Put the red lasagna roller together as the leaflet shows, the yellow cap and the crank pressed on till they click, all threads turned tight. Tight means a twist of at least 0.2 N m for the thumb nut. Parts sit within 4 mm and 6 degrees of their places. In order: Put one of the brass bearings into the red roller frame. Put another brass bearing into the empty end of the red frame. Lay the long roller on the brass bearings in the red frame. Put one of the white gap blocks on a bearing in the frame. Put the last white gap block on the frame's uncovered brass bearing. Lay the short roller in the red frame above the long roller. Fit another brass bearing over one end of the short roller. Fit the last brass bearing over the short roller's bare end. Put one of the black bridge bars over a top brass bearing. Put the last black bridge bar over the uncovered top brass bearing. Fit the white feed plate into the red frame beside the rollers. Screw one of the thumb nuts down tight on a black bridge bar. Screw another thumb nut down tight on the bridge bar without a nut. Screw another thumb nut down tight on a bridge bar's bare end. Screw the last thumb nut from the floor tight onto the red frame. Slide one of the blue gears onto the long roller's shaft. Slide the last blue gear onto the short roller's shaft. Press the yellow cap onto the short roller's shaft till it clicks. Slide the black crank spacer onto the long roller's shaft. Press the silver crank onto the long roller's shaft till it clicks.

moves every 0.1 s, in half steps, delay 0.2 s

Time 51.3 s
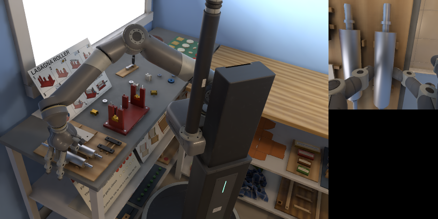C538 R418740472506599512455514412028t500473675i530596676m500524678r470596676e479630524

R532418552498534502500e545442548
R540408560498542502500
R545404567498546502500
R546406569498548500500
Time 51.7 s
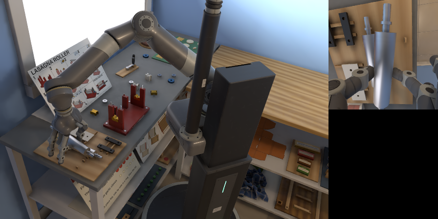C538 R425721484507599509431511428028t500473675i530595676m500524678r470595676e490617534

R551420576498550500500
R557436588498550500500
R563458595498548498500
R565476600498548498500
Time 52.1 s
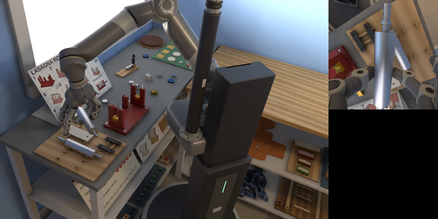C538 R435706499508600505411509454028t500473675i530595676m500524678r470595676e509601543

R566488602501548496500e581462522
R568494603501548496500
R568498603499546496500
R566496602499546496500
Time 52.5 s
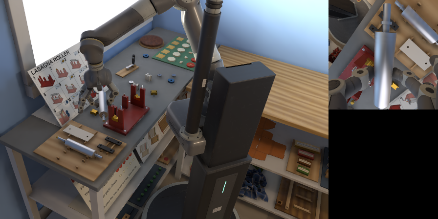C538 R452703524510599500401510494028t500473675i530595677m500524678r470595676e528591547

R566496602501546496500
R565500598501544496500
R555518579501544494500
R538536559501540494500
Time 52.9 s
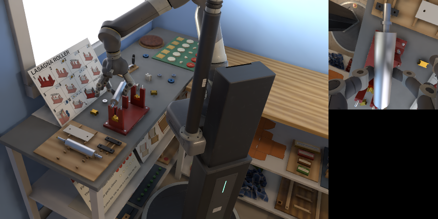C538 R465704543511599496404512524028t500473675i530595677m500524678r470595676e543586544

R518552530501524496500
R504558509500510498500
R500558498
R498556498
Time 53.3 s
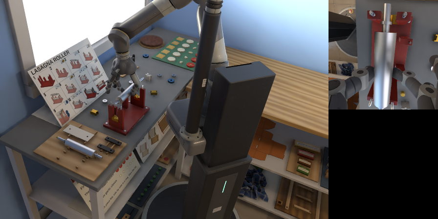C538 R470717552513599493411515544028t500473675i530595677m500524678r470595676e541588550

R500550500
R502540498
R500520498
hold
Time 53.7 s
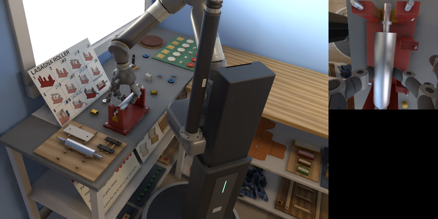C538 R470728551513599493411515543028t500473675i530595677m500524678r470595676e535593556

hold
hold
R502498500497500503500
R500502500495500505500
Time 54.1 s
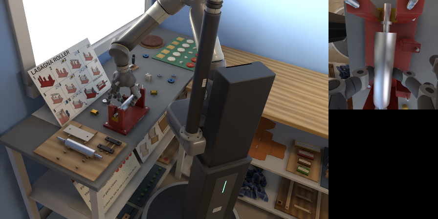C538 R470728551513599493411514543028t500473675i530595677m500524678r470595676e534593556

R500506500495500503500
R502508500
R502504502
R503500505
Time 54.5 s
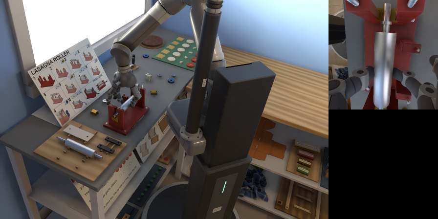C538 R470729551511599491411514543028t500473675i530595677m500524678r470595676e535594558

R503500505
hold
R502500502502500498500
R502502502505500497500
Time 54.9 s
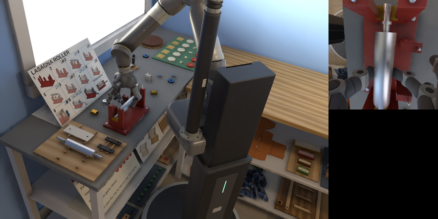C538 R470730552511599491411514543028t500473675i530595677m500524678r470595676e535594559

R500502500505500497500
R500500500504500499500
hold
hold
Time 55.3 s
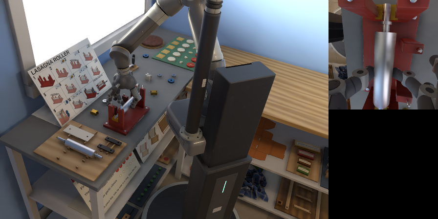C538 R470731552512599494411514544028t500473675i530595677m500524678r470595676e533594558

R500498498
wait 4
R500498498
hold
hold
hold
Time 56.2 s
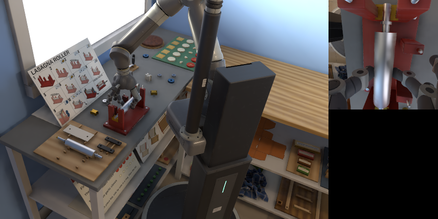C538 R470731551512599494411514544028t500473675i530595677m500524678r470595676e533594557

R500502500t500517494m500471488
Rt500499500m500499500
Rt500499500m500501500
Rt500498500m500502500
Rt500497500m500503500
Rt500495500i500508496m500506500r500509496
Rt500494501i500517491r500517491
Rt500497501i500521487m500503500r500520488
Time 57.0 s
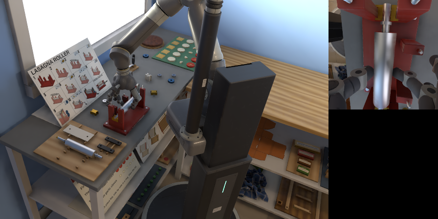C538 R470731551512599494411514544036t500469675i530595676m500528678r470595676e532594558

Ri500518487r500518487
Ri500510492r500513490
Ri500508493r500509493
Ri500508493r500505496
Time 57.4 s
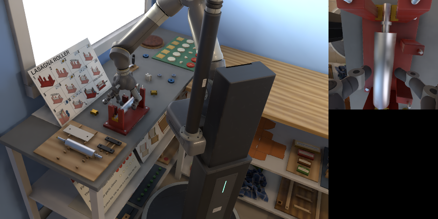C538 R470731551512599494411514544043t500465676i530616664m500532678r470619661e532594558

R500488500i500505496r500502498e510498502
R500470500i500508493
R503448505500504500500i500505496r500502498
R506428511500512500500r500504496
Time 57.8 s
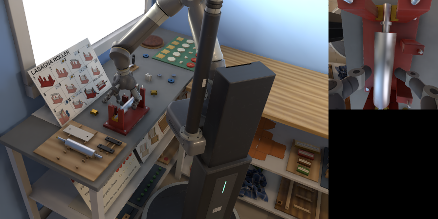C538 R470730551512599494411514544043t500465676i530621660m500532678r470623659e534593557

R508416528504524499500
R514408550506542499500
R518414569506554499500
R524432587506560499500r500503497
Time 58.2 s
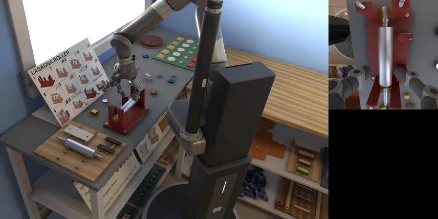C538 R472710558511599495421511560043t500465676i530624657m500532678r470622659e545586546

R527458602506562499500
R529484613506560501500r500503497
R531510615506558501500
R529532611506558501500
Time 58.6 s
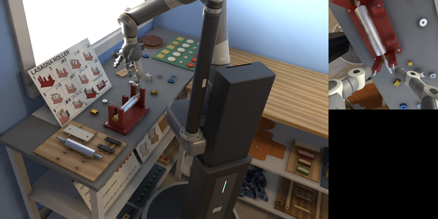C538 R476700576508600495452508587043t500465676i530625657m500532678r470621660e550584543

R528548606506558501500
R527556602506556501500r500503497
R527560602506556501500e496530567
R527560602505556503500
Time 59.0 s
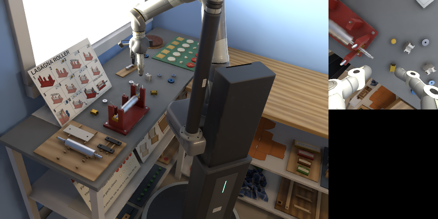C538 R483708600505600496494505600043t500465676i530625657m500532678r470621660e548589556

R527562602507556504500r500503497
R528560600507556504500
R525558595505554503500
R523556591505552503500r500503497
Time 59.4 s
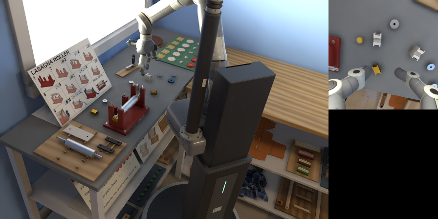C538 R489721623502600497537502593043t500465676i530625657m500532678r470620662e546597570

R520550570506540501500
R510544537504522501500r500503497
R501530513r500503497
R499514504
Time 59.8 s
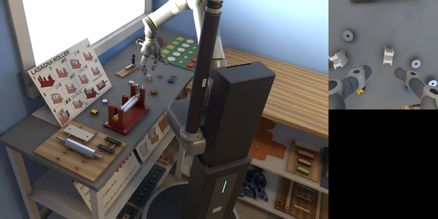C538 R494733640500600499566501575043t500465676i530625657m500532678r470618663e544606580

hold
R500500498502500500500
Rr500506495
hold
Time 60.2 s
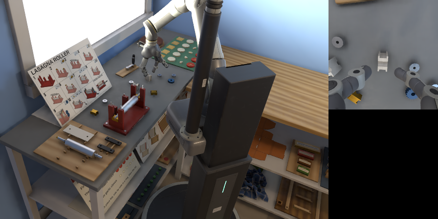C538 R494736641500600500567500574043t500465676i530625657m500532678r470616665e543606581

hold
Rr500505496
R498498502r500505496
Rr500505496
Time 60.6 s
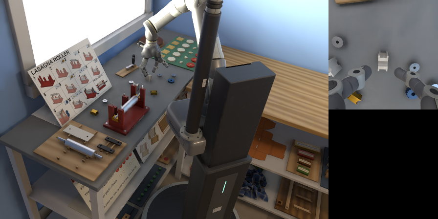C538 R494736641500600500567500574043t500465676i530625657m500532678r470618663e543606581

Rr500504496
hold
Rr500503497
R500504500t500505500m500495500r500503497
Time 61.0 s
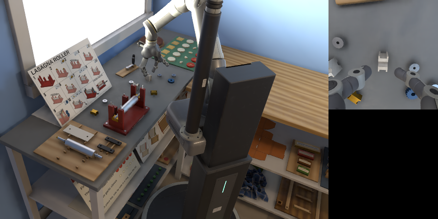C538 R493736641500600500567500574043t500465676i530625657m500532678r470622659e543606581

R500516500t500505499i500499501m500493498r500503497
R500530500t500516495i500496503m500477492r500499500
R500532500t500504499i500499500m500494499r500503497
R500526500t500514496i500497503m500482494r500502498
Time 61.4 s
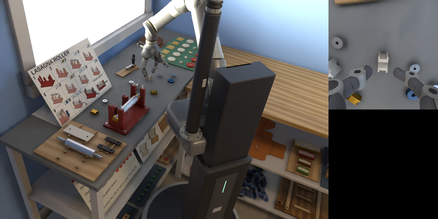C538 R493739641500600500567500574028t500472675i530623658m500522676r470620661e542608582

R500514500t500495502i500503497m500511504r500505496
Rt500494503m500513505r500505496
Rt500492503m500515505
R502500500t500496501i500503497m500505501r500504496
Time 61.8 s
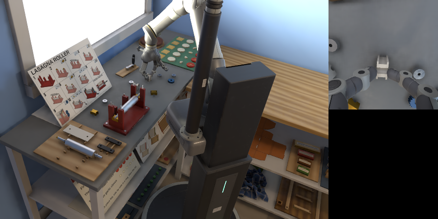C538 R493743641500600500567500574022t500475674i530622659m500520676r470619662e542610584

Rt500499500i500503497m500499499
Rt500501500i500503497
Rt500506500i500505495m500494500
hold
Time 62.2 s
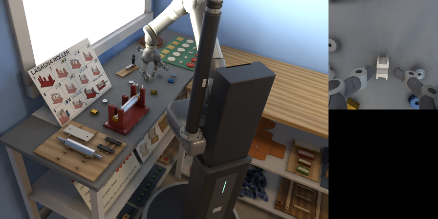C538 R493743641500600500567500574035t500470676i530618662m500528678r470621660e542609584

Rt500506500m500495500
Rt500506500m500494500
Rt500506500m500494500
Rt500506500m500494500
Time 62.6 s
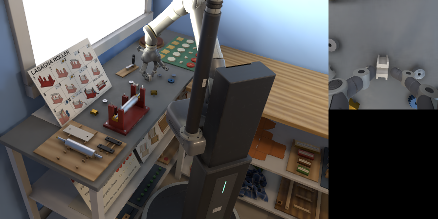C538 R493743641500600500567500574022t500477676i530619662m500522678r470621661e542609584

Rt500504499m500493498
Rt500512495i500503498m500480491r500501499
Rt500520490i500499501m500468483r500497502
Rt500523489i500495504m500465481r500494505
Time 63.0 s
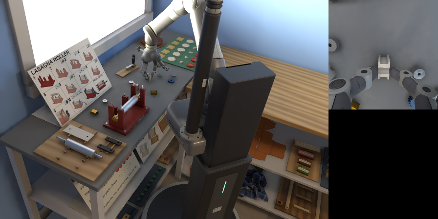C538 R493743641500600500567500574016t500480676i530619662m500519678r470620661e542609584

Rt500523489i500492506m500464481r500494505
Ri500492506m500464482r500495503
Ri500494504r500496503
Rt500522490i500494504r500496503
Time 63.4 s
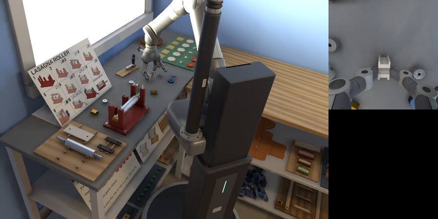C538 R493743641500600500567500574014t500481675i530614666m500518678r470612667e542609584

Rr500495503
R500490500i500495503r500498501
R500474498
R499460485i500497502r500498501e512478480
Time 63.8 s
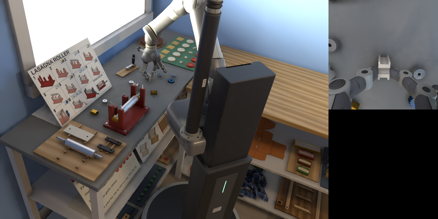C538 R493742641500600500567500574014t500481675i530607671m500518678r470606671e542609583

R495454466500496500500i500497502r500496502e515468468
R489446445500492500500
R487434426500490498500i500499500r500496502
R485426415500490498500i500501499r500496502
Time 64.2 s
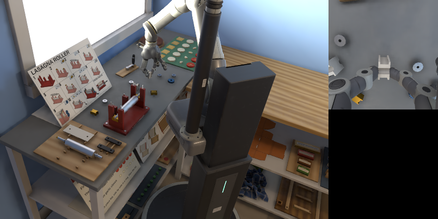C538 R493734636500600500566500575014t500481675i530603673m500518678r470604672e544602576

R486426411500490500500i500500499r500496502
R486426411500490500500i500497501r500496502
R486426411500490498500
R485432409500488498500i500494503r500497501
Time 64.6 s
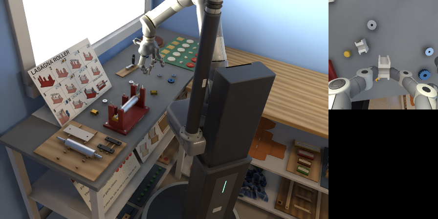C538 R489716615500600502559498581014t500481675i530601673m500518678r470599675e548590557

R484442402498488500500
R483460396498488500500
R481482390498488498500i500497501r500498501
R482500394498490498500
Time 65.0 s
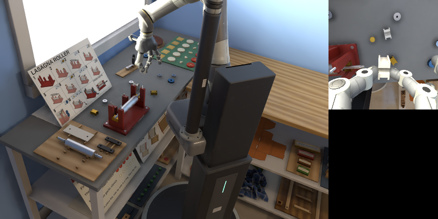C538 R486703593500600503552497586014t500481675i530596676m500518678r470596676e552583538

R483508406500490500500
R490516434500492500500
R495528466
R496528489
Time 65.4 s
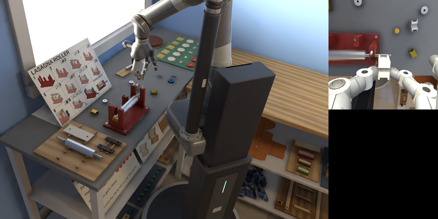C538 R483704573501600505545496589014t500481675i530594677m500518678r470594677e553581528

R500514498
hold
hold
R500500502
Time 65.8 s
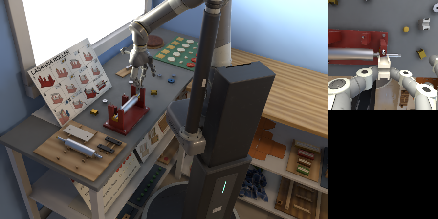C538 R482708572501600504545496589014t500481675i530594677m500518678r470594677e552581530

hold
R500500500
R500502500
R500504500
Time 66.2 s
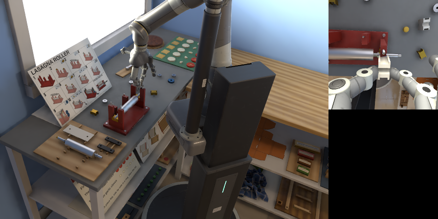C538 R482708572501600504545497589014t500481675i530594677m500518678r470594677e552581530

R500504500
R500504500
R500506500
R500508500
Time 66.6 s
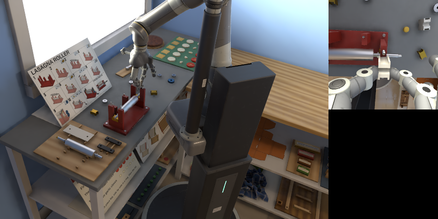C538 R482709572501600504545497589014t500481675i530594677m500518678r470594677e552581531

R500506500
R500504500
hold
hold
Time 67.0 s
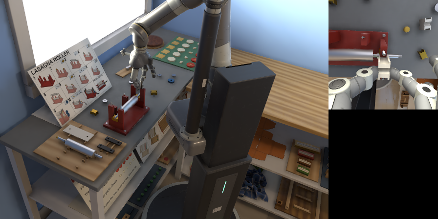C538 R482710572501600504545497589014t500481675i530594677m500518678r470594677e551582532

hold
R500518500
R502536500
R502546500
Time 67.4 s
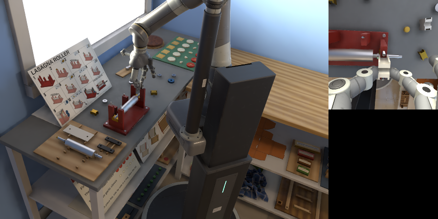C538 R482712572501600504545496589014t500481675i530594677m500518678r470594677e550582533

R500548500
R500540500500500500500
R502528500
R502512500
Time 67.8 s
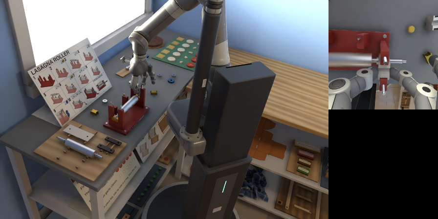C538 R482723572501600503545497589014t500481675i530594677m500518678r470594677e546584540

hold
hold
Rt500517493m500472487
Rt500506498m500490497
Rt500499500m500501500
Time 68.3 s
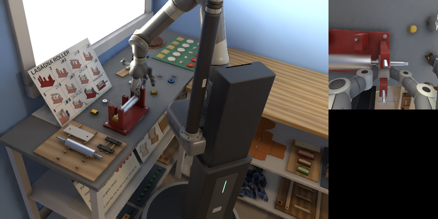C538 R483724572501600503545497589016t500480676i530594677m500519678r470594677e546584541

Rt500498500m500502500
Rt500497500m500503500
Rt500496500m500504500
R500502500t500492500i500515492m500506500r500515492
Rt500491500i500520489r500520488
Rt500490501i500522486r500521487
